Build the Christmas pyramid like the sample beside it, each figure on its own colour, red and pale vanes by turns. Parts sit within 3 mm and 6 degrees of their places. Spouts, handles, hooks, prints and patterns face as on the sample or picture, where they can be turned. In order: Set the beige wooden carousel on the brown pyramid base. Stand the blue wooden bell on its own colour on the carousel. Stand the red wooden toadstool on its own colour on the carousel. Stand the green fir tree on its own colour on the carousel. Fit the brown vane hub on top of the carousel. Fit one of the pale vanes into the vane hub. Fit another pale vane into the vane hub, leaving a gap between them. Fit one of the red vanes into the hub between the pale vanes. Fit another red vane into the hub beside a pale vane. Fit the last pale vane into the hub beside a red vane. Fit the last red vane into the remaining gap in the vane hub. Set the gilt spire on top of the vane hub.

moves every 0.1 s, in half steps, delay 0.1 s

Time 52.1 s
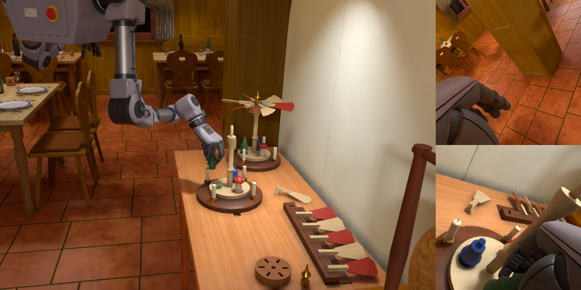C521 R499642590500600501582500443023t515527624i522565625m505564625r488543556l472540551e432580537 L340570753500600500459500409096t515512623i526395624m505394625r484394622l460398603e312560663

R519524453500538500500
R518530459500536500500
R514534473500524500500
R508532488500512500500t501510498
R501520496
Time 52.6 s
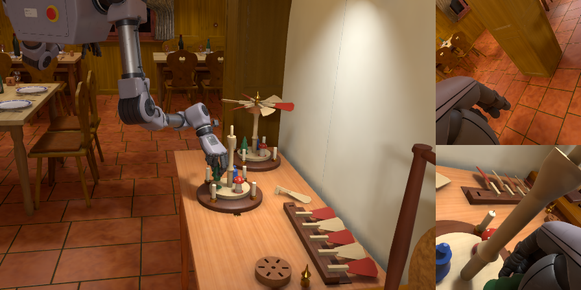C521 R504649580500600500563500423023t515527624i522565625m505564625r488543556l472540551e440579536 L340570753500600500459500409096t515512623i526395624m505394625r484394622l460398603e312560663

hold
hold
R499504502494500500500
R499508502487500501500
R499510504487498501500
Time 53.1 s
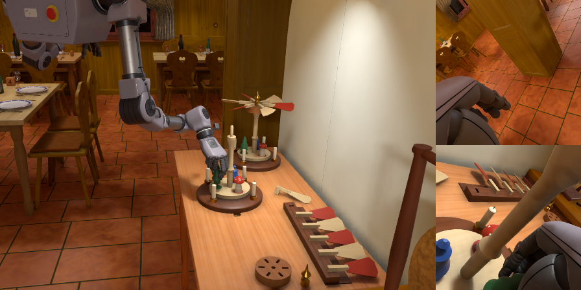C521 R503652580500600498562498422023t515527624i522565625m505564625r488543556l472540551e441579537 L340570753500600500459500409096t515512623i526395624m505394625r484394622l460398603e312560663

R499510502491498502500
R500510500
R500512500
R500514500
R500514500
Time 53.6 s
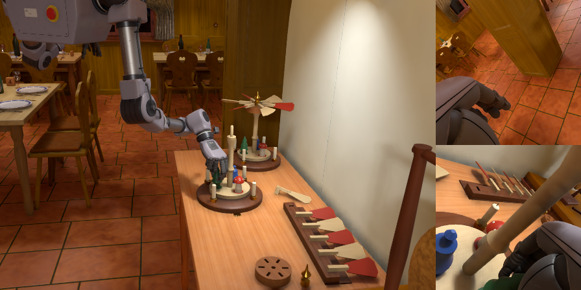C521 R503655580499600492563495423023t515527624i522565625m505564625r488543556l472540551e440581542 L340570753500600500459500409096t515512623i526395624m505394625r484394622l460398603e312560663

R500508500
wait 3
R500502500t501506499i500497500m500495498
R500504500t500502500i500499500m500498500
Rt500499500i500501500m500501500
hold
Rt500499500i500501500m500501500
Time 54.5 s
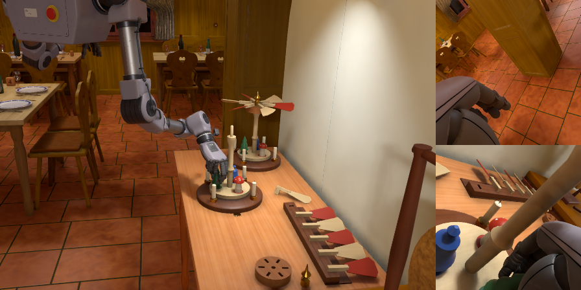C521 R504656580499600493563495423025t515526624i522566625m505565626r488543556l472540551e440581543 L340570753500600500459500409096t515512623i526395624m505394625r484394622l460398603e312560663

Rt500499500i500501500m500502500
Rt500497500i500503500m500504500
R500498500t500493500i501508500m500509500r500499503l500499502
R500486500t500490500i501511500m500510500r500499505l501498505
R501470502i501509500m500509500r500499505l501497506
R501450504t500496500r500499505l500498505
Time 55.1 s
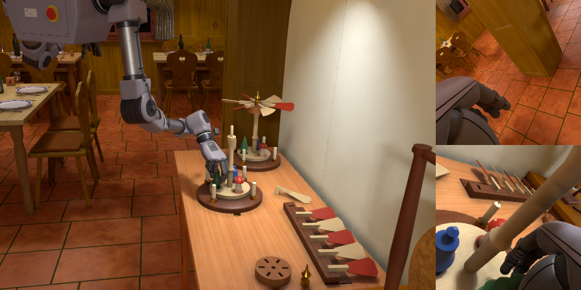C521 R503655580499600493563495423043t515517624i523576625m505575626r488542560l473539554e440581543 L340570753500600500459500409096t515512623i526395624m505394625r484394622l460398603e312560663

R501434504i500502500r500499504l500500504
R502424501r500498504
R503422490
R505426468l500500501
R506434448
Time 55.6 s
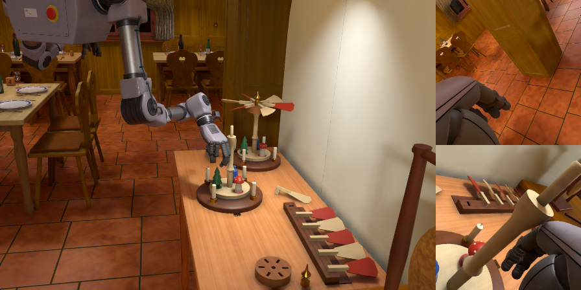C521 R504637579499600493563495423049t515515624i523579625m505579626r489540565l473538559e442579536 L340570753500600500459500409096t515512623i526395624m505394625r484394622l460398603e312560663

R506448450
R503466466
R502484486
hold
hold
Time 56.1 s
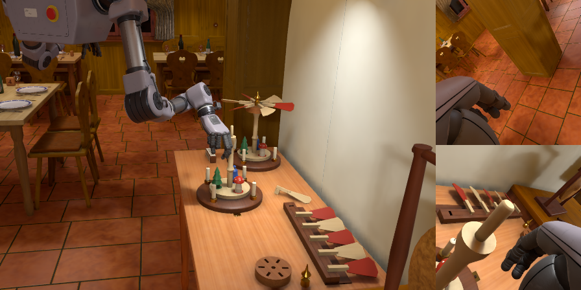C521 R505627570499600493563495423049t515515624i523579625m505579626r489540566l473538560e448572523 L340570753500600500459500409096t515512623i526395624m505394625r484394622l460398603e312560663

hold
B499499499
R500500500 B494493494
B485482484
B475470472
B468461463
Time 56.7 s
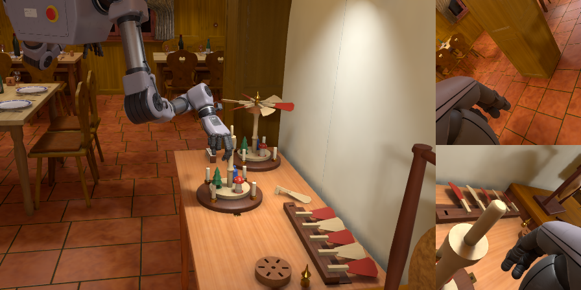C521 R506627565499600493562495421049t515515624i523579625m505579626r489540566l473538560e449572518 L345569751500600500457500410096t515512623i526395624m505394625r484394622l460398603e315560660

B463456459
B463456459
B466460463
B473469470
B483480481
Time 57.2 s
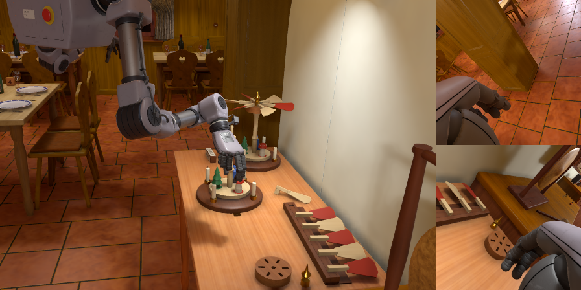C521 R515627521498600493550495414049t515515624i523579625m505579626r489540566l473538560e452572483 L381570728500600500445500416096t515512623i526395624m505394625r484394622l460398603e339560643

hold
hold
hold
hold
hold
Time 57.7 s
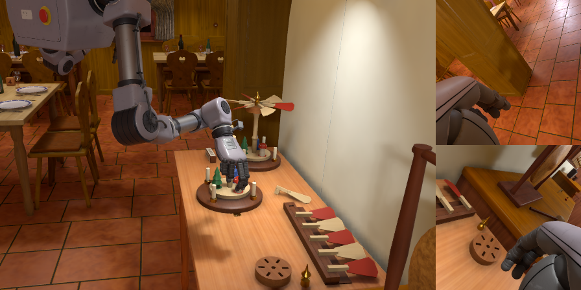C521 R516627511498600493547495412049t515515624i523579625m505579626r489540566l473538560e452572475 L388570722500600500443500418096t515512623i526395624m505394625r484394622l460398603e344560638

hold
R507508490t500498500i500502500m500502500
R515518475t500494500i501506500m500506500
R530532452502500499500t500491500i501509500m500509500
R541544437504500499500t500489500i501510500m500511500
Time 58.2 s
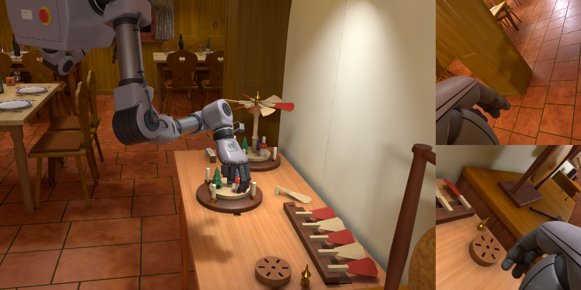C521 R517629509498600493547495412053t515513624i524581625m505581626r489540566l473538560e453571473 L388570722500600500443500418096t515512623i526395624m505394625r484394622l460398603e344560638

R549554422504500499500t500489500i501511500m500511500
R552558417504500499500t500489500i501511500m500511500
R552558417504498499500t500489500i501509500m500511500
R553560415505498497500t501490499i501507500m500511500
R552560417t501493498i500505499
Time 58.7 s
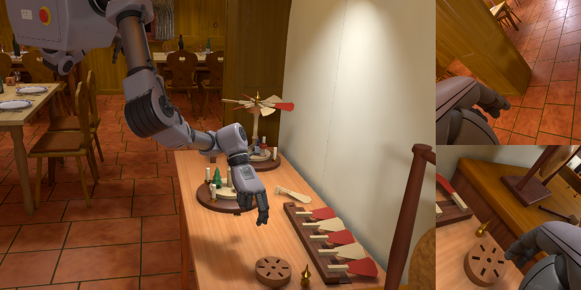C521 R529643490498600497548498412089t514495625i525599626m505599626r489540566l473538560e464561462 L388570722500600500443500418096t515512623i526395624m505394625r484394622l460398603e344560638

R552560417503500497500i500505499
R547560430503500497500
R535562441502500499500t500499500
R520556466
R508542488
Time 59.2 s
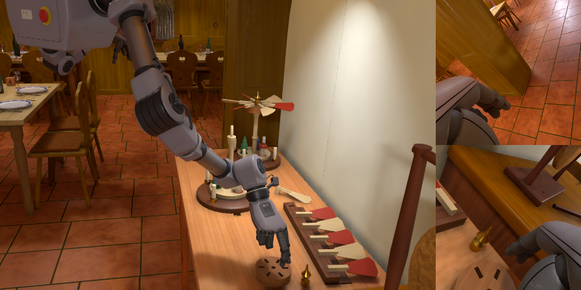C521 R541659470500600500548500412096t515488623i526604625m505606626r489540566l473538560e469562465 L388570722500600500443500418096t515512623i526395624m505394625r484394622l460398603e344560638

R500524500
hold
hold
hold
hold
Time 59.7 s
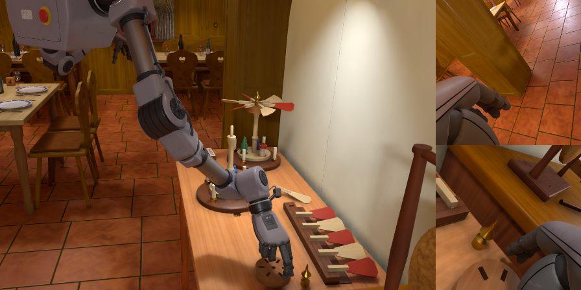C521 R542664468500600500548500412096t515488623i526604625m505606626r489540566l473538560e469565470 L388570722500600500443500418096t515512623i526395624m505394625r484394622l460398603e344560638

hold
R499500502
R499500504
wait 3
Rt499496499i500503499m500507499
hold
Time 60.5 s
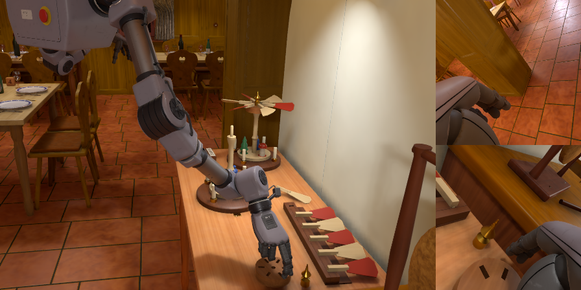C521 R542664469500600500548500412096t515488623i526604625m505606626r489540566l473538560e469565471 L388570722500600500443500418096t515512623i526395624m505394625r484394622l460398603e344560638

Ri500503499m500506499
Ri500503499m500504499
Ri500503499m500502499
Ri500503499
Ri500503499
Ri500503499
hold
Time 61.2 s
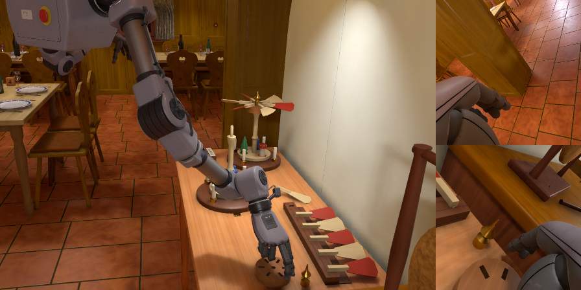C521 R542664469500600500548500412096t514484621i527611622m505615624r489540566l473538560e469565471 L388570722500600500443500418096t515512623i526395624m505394625r484394622l460398603e344560638

hold
R501514498t501508503i499491504m500488502
R501528498t501510503i499490503m500487501
R500534500502500501500
R499530502t500505500i500496500m500495500
R498520499t500502500i500503499m500499500
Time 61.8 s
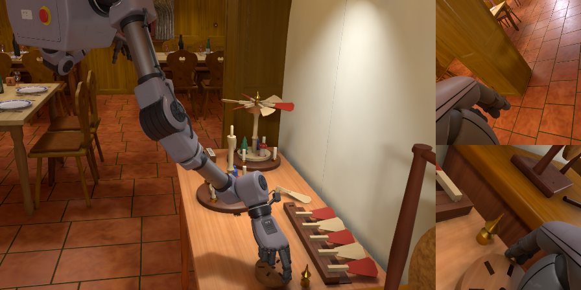C521 R543669469500600500548500412095t515492624i525601626m505602625r489540566l473538560e469568475 L388570722500600500443500418096t515512623i526395624m505394625r484394622l460398603e344560638

R496512501t500517503i500497501m500493501r500501499l500500499
R496508501500500500500t501532504i499489503m500487501r500500497l500500497
Rt502539502i499484503m500483500
Rt502536502r500500497
R496502499t503537502i499484503m500482500r500500497l500500498
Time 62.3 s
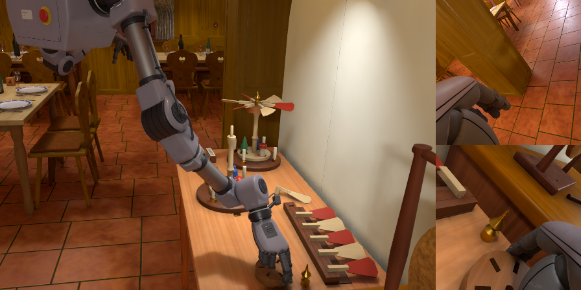C521 R543671469500600500548500412093t514493624i525601626m505601625r489540563l473538557e469569478 L388570722500600500443500418096t515512623i526395624m505394625r484394622l460398603e344560638

R496492499t503536502l500500498
R498476501500498500500i499485503r500500497l500500498
R494456521498490499500l500500498
R490440543498480499500t502537501i499483503r500501497l500501498
R481438567500470500500
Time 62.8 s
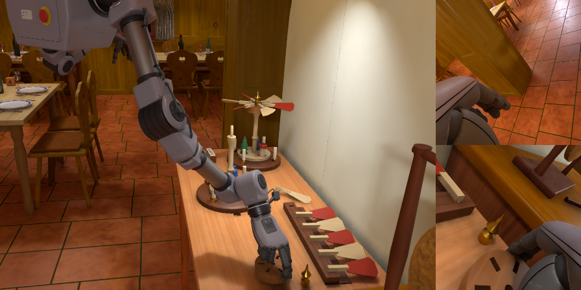C521 R542666470500600500550500414093t515493624i526602626m505601625r489540559l473538554e468566472 L388570722500600500443500418096t515512623i526395624m505394625r484394622l460398603e344560638

R480438580500464500500t503538501i499482503m500480499r500501498l500501498
R480440586502462501500
R479440590502460501500
R478440587500460500500r500502499l500501499
R477440589500462500500
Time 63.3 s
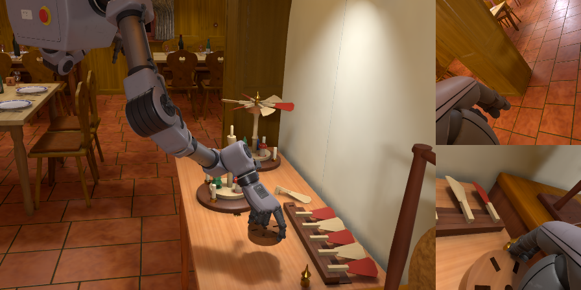C521 R537650490500600500574500433093t515493624i525601626m505601625r488541556l473539552e463561462 L388570722500600500443500418096t515512623i526395624m505394625r484394622l460398603e344560638

R478442587502462501500t502537502i499484503m500481500
R480442586501462502500
R478440585499460502500
R480440588500462500500
R478442585502462501500t503539501i498482503m500480499
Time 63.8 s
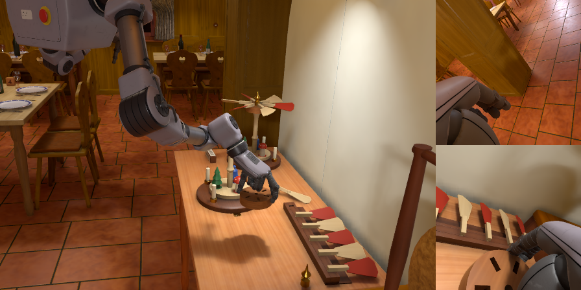C521 R532634513500600500593500463093t515493625i525601626m505601625r488543555l472540551e460561461 L388570722500600500443500418096t515512623i526395624m505394625r484394622l460398603e344560638

R478442585502462501500
R480440588500460500500
R477440589500462500500
R478442585502462501500
R478442585502462501500
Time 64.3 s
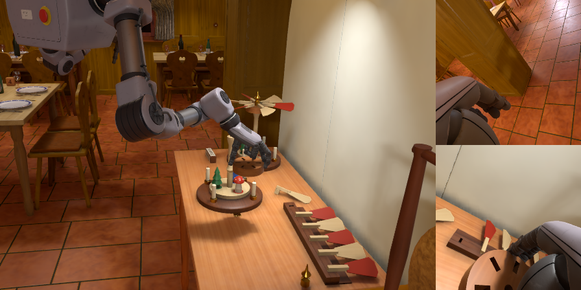C521 R526619536500600500600500496093t515494625i525601626m505601625r488543555l472540551e456567468 L388570722500600500443500418096t515512623i526395624m505394625r484394622l460398603e344560638

R480440586500462500500
R480440588500462500500
R478440587500460500500
R478442585500462500500
R478442587500462500500
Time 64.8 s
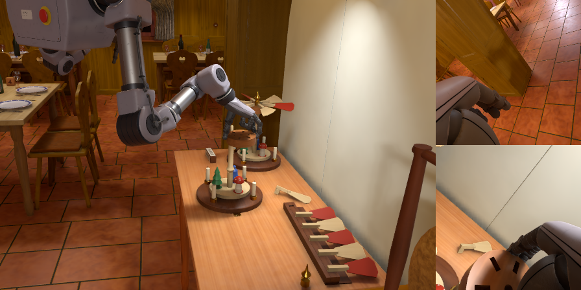C521 R521603558500600500595500530093t515494625i525601626m505601625r488543555l472540551e452577486 L388570722500600500443500418096t515512623i526395624m505394625r484394622l460398603e344560638

R480448586500462500500
R479472581500462500500
R482500572500468500500
R487522546499478502500
R495528519
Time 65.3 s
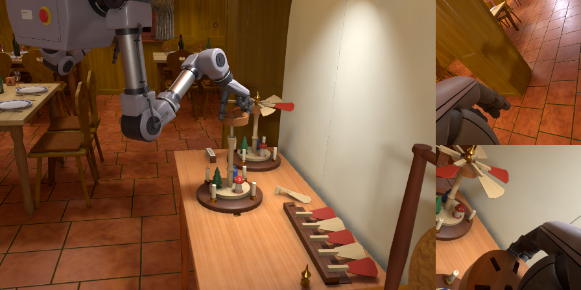C521 R516594580501600500580500559093t515494625i525601626m505601625r488543555l472540551e448583512 L388570722500600500443500418096t515512623i526395624m505394625r484394622l460398603e344560638

R499520502
R500508500502500501500
hold
hold
R498502499496500499500
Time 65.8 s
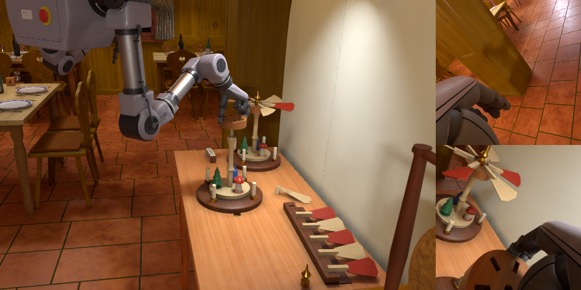C521 R515598582500600500578500563093t515494625i525601626m505601625r488543555l472540551e447583512 L388570722500600500443500418096t515512623i526395624m505394625r484394622l460398603e344560638

R496502501492498500500
R496504501
R500508500496500499500
R501512498
R499512502
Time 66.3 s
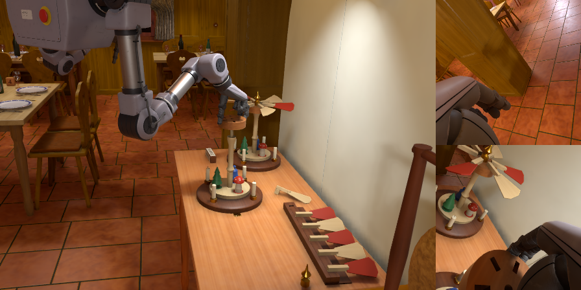C521 R515599582500600496577502563093t515494625i525601626m505601625r488543555l472540551e445583515 L388570722500600500443500418096t515512623i526395624m505394625r484394622l460398603e344560638

R500512500
R500512500
R500508500t502538501i498481503
hold
hold
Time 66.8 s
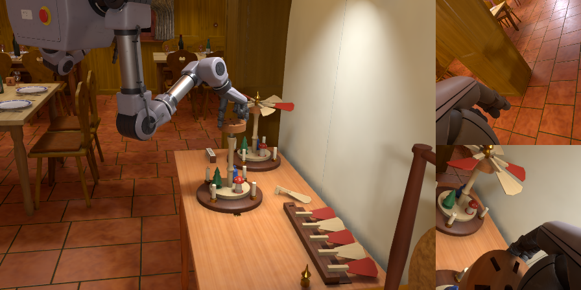C521 R515602582500600496578502563093t515493625i525601626m505601625r488543555l472540551e444583514 L388570722500600500443500418096t515512623i526395624m505394625r484394622l460398603e344560638

R498510499
R498520499
R499526498
R501526498t502537501i498482503m500481500
R498526499
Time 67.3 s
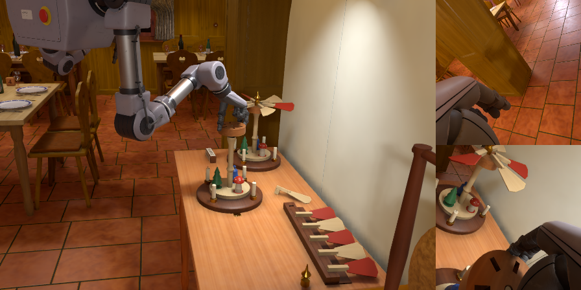C521 R515605582500600496578502563093t515493624i525601626m505601625r488543555l472540551e443583513 L388570722500600500443500418096t515512623i526395624m505394625r484394622l460398603e344560638

R498524499
R498522499
R501518498
R499514498
R497514497t503536502i498483503m500482500
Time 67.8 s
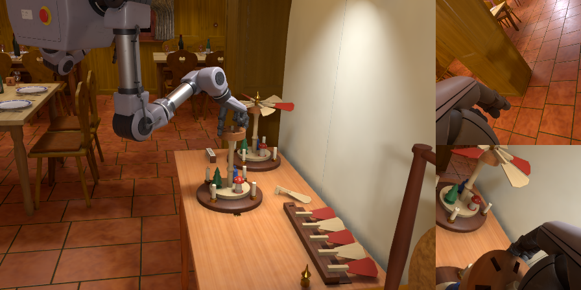C521 R515609582501600496578502563093t515493624i525601626m505601625r488543555l472540551e442583512 L389570722500600500443500418096t515512623i526395624m505394625r484394622l460398603e344560638

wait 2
R498506499500498500500t501518503i499491502m500491501
R498500499t500501500i500499500m500500501
Rt500499500i500501500m500501500
R500500500
Ri500501500m500501500
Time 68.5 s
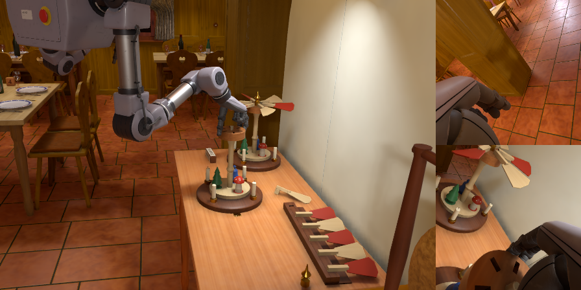C521 R515609582501600496577502564096t515490624i526602625m505603626r488543555l472540551e442583512 L388570722500600500443500418096t515512623i526395624m505394625r484394622l460398603e344560638

Rt500501500m500501500
Rt500498500i500501500m500504500
R500498500m500503500
R500488500
R501478498
R502464492500498500500
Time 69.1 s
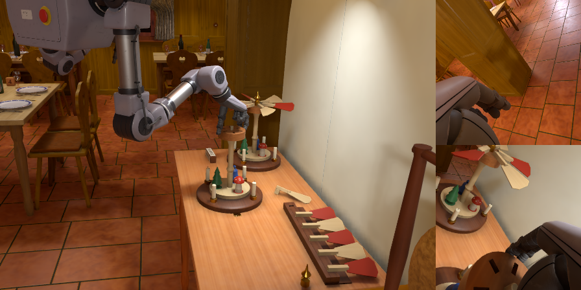C521 R515608582501600496577502564096t515488623i526603625m505606625r488543555l472540551e443583512 L388570722500600500443500418096t515512623i526395624m505394625r484394622l460398603e344560638

R506456487r500499502l500499502
R509466482499498502500i500502499r500498506l500499504
R510482480499498504500r500497506l501498505
R506496485i500503499r500498506l500499505
Rr500499505l500499504
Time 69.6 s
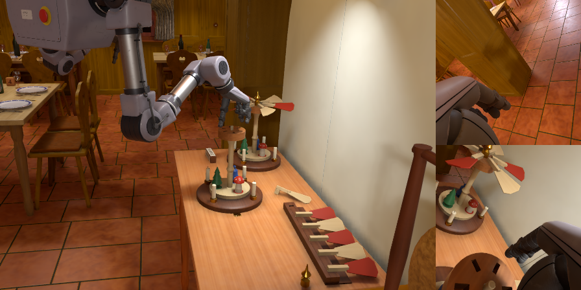C521 R516600578499600496576503565096t515488623i525601626m505606625r489540561l473538556e449583508 L388570722500600500443500418096t515512623i526395624m505394625r484394622l460398603e344560638

Rl500500503
hold
Rr500500501 B501500500
B507498500
R500500500 B519494500
B533489501
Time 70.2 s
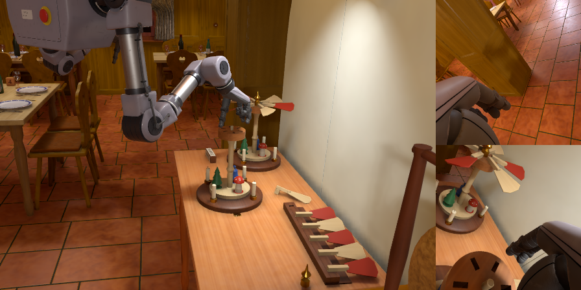C521 R517600578499600496576503565096t515488623i526605625m505606625r489540566l473538559e451582508 L389570722500600500443500418096t515512623i526395624m505394625r484394622l460398603e345560639

B546485501
B555482501
B559480501
B559480501
B557481501
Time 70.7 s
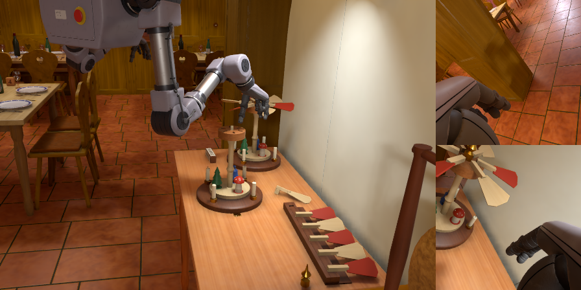C521 R537600593499600496576503565096t515488623i526605625m505606625r489540566l473538559e470582522 L408570737500600500443500418096t515512623i526395624m505394625r484394622l460398603e364560653

B550484501
B539487501
B527491500
B512496500
hold
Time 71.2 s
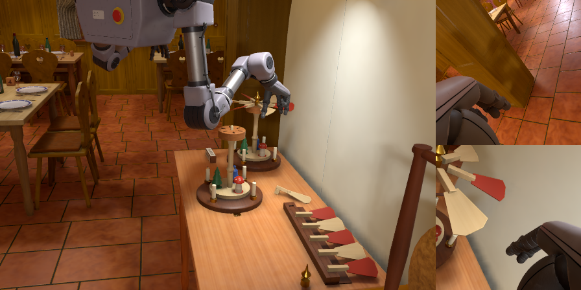C521 R557600609499600496575503566096t515488623i526605625m505606625r489540566l473538559e490582538 L428570753500600500443500418096t515512623i526395624m505394625r484394622l460398603e384560668

hold
hold
hold
hold
R503512497499498502500t500503501i500497501m500497500
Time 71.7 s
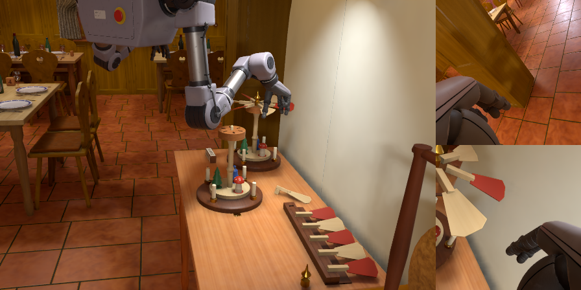C521 R557600609499600496575503566096t515488623i526605625m505606625r489540566l473538559e491582538 L428570753500600500443500418096t515512623i526395624m505394625r484394622l460398603e384560669

R506528493498496506500t500506502i499494501m500494500
R513550485497492512500t500509502i499491501m500491500
R517570482496486515500t500510501i499491500m500490500
R523586477495484519500t500511500m500489500
R523596475494484521500t500509499i500494499m500489500
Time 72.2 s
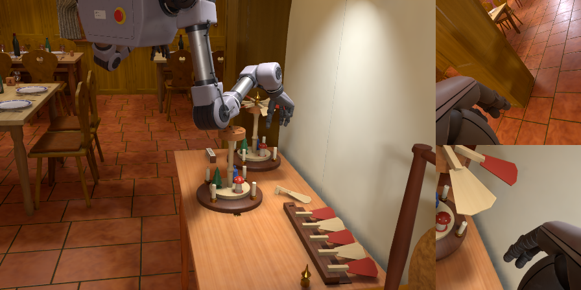C521 R559612606491599493570512571080t515499625i525593626m505595625r489540566l473538559e497580531 L428570753500600500443500418096t515512623i526395624m505394625r484394622l460398603e384560669

R526598474494482521500t500508499i499493499m500489500
R526598474495482519500t500508500i499491500m500489500
R523596475497482520500t500510500i499490500m500489500
R523600475496482522500t500511500i499489500m500489500
R525598476494482521500t500510500i499489500m500495500
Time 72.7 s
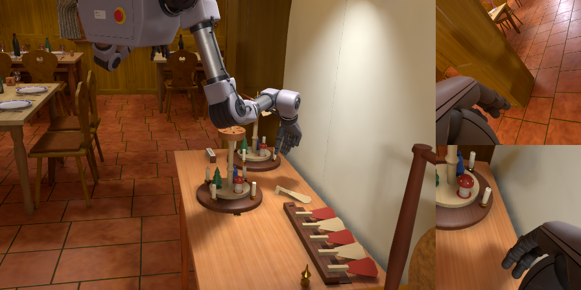C521 R565638599473595485553527580051t515513625i524580626m505578626r489540566l473538559e509577527 L428570753500600500443500418096t515512623i526395624m505394625r484394622l460398603e384560669

R523594477495484519500t500504500i500495500m500495500
R513590477496486515500t500503500i500496500
R502580478497490512500t500499500m500499500
R494560484t500506499i500495499m500497499r500500499
R493538490498498501500t500501500i500499500m500499500r500500501
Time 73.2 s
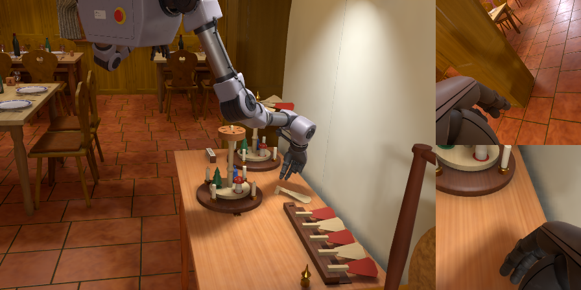C521 R568660593461590478538538584036t515520624i523571626m505571625r489540566l473538559e518576539 L428570753500600500443500418096t515512623i526395624m505394625r484394622l460398603e384560669

R495518495t500502500i500499500m500499500r500501500
R498506499i500502500m500501500r500500501
hold
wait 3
R501500498
R499500498
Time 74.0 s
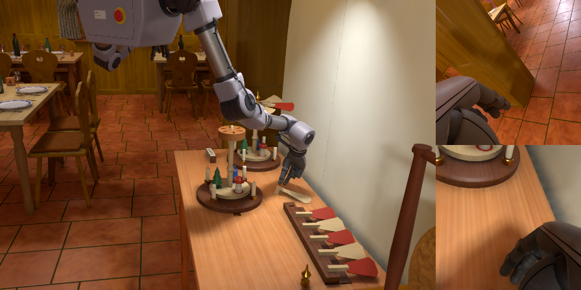C521 R567664592462589477538538584034t515522624i523571625m505571625r489540567l473538559e518576542 L428570753500600500443500418096t515512623i526395624m505394625r484394622l460398603e384560669

hold
hold
hold
R498508499t500502500i500499500m500499500
R495516496t500505500i500496500m500496500
R491522495t500505500
